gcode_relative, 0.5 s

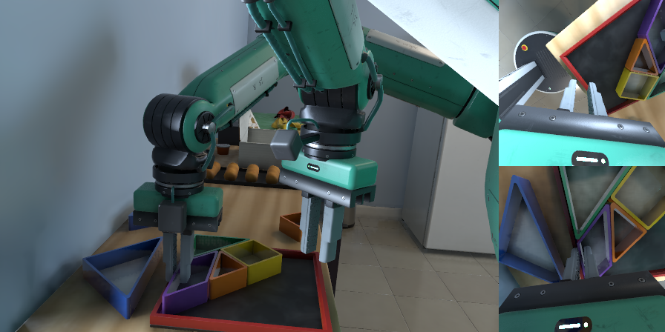R 550 94 33, 0 0 -100, -97 -25 0, 9. L 363 76 101, 0 0 -100, 86 -51 1, 20. Base. Camera 295 572 325, 31 -92 -25, -94 -33 5

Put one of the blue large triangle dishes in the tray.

T1 G91 G1 X-0.4 Y-1.5 Z14.0 A0.0 B0.0 C0.0 S20.3
